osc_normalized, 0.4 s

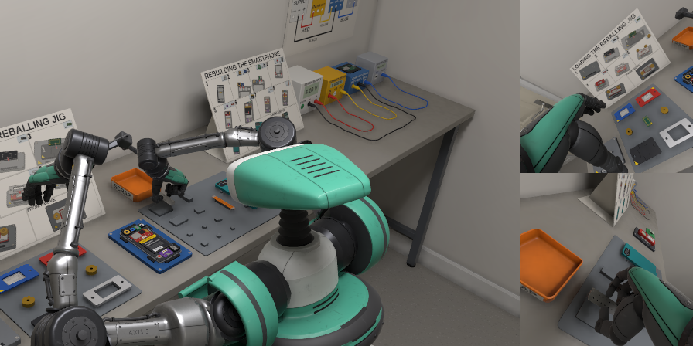R 622 -144 35, 6 1 -100, 4 -100 -1, 9, tips 18 30 107, 18 63 108, 6 45 65, -10 42 58, -22 41 52. L 458 302 280, 0 0 -100, -100 0 0, 96, tips 15 12 123, 21 -106 124, 4 -106 125, -13 -107 122, -28 -104 102. Base. Camera -490 939 1055, 51 -70 -50, -75 -65 12

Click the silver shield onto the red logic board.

[0.022, 0.035, -0.080, -0.001, -0.008, -0.001, 1.00, 0.000, 0.000, 0.000, 0.000, 0.000, 0.000, 0.000, 0.000, 0.000, 0.000, 0.000, 0.000, 0.000, 0.000, 0.000, 0.000, 0.000, 0.000, 0.000, 0.000, 0.000, -1.00, 0.000, 0.000, 0.000, 0.000, 0.000, 0.000, 0.000, 0.000, 0.000, 0.000, 0.000, 0.000, 0.000, 0.000, 0.000, 0.000, 0.000, 0.000]
